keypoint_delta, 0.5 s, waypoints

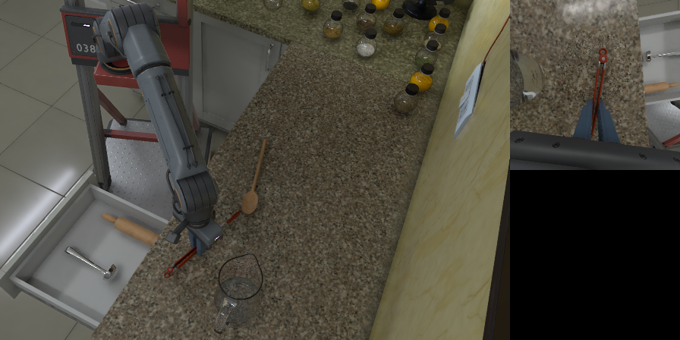R -61 1070 494, -1 100 0, -73 0 69, 11. Camera 1956, 7 82 57, 100 -8 0

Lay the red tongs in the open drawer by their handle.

R499467500497500504505500496
